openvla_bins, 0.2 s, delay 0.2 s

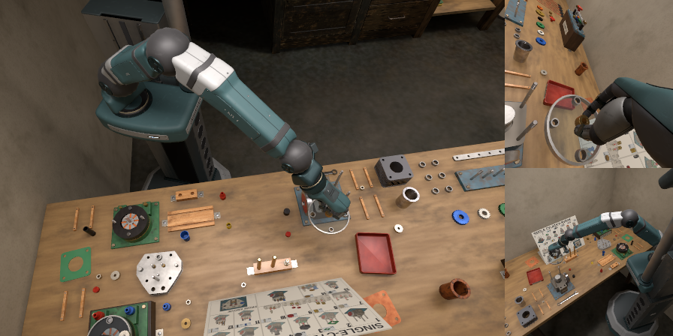R 213 121 835, 6 52 85, 84 44 -32, 7, tips 16 31 124, 16 61 126, 7 44 63. Base. Camera 1014, -1 -49 -87

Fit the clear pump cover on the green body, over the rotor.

113 100 140 127 125 120 0 128 128 128 128 128 128 128 128 128 128 128 128
